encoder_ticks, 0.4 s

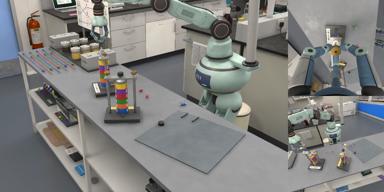R joints 26 55 30 2 90 -166, 610 -295 293, 0 0 -100, -77 64 0, 23, tips 0 -19 147, 17 9 146, -17 10 146. Torso joints 306. Base. Camera 1161 1389 783, -40 -81 -44, -89 45 -2
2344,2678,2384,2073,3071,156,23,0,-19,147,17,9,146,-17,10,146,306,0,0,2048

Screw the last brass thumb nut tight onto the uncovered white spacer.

2342,2672,2436,2073,3024,156,8,0,-7,141,4,1,140,-6,1,140,306,0,0,2048
